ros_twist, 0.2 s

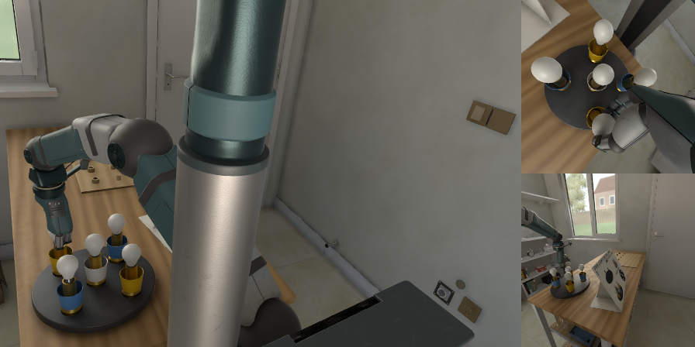R 675 180 161, 60 2 -80, -80 -3 -60, 39, tips 15 18 124, 21 72 125, 4 72 125. Base. Camera -235 280 796, 71 -55 -44, -55 -82 14

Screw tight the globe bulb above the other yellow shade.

twist: {linear: {x: 0.000, y: 0.005, z: -0.007}, angular: {x: 0.00, y: 0.01, z: -1.61}}
gripper: {position: 0.024}
thumb: {thumb_x: 0.000, thumb_y: 0.012, thumb_z: -0.002}
index: {index_x: 0.000, index_y: 0.000, index_z: 0.000}
middle: {middle_x: 0.000, middle_y: 0.000, middle_z: 0.000}
cmd_vel: {linear: {x: 0.000, y: 0.000}, angular: {z: 0.00}}
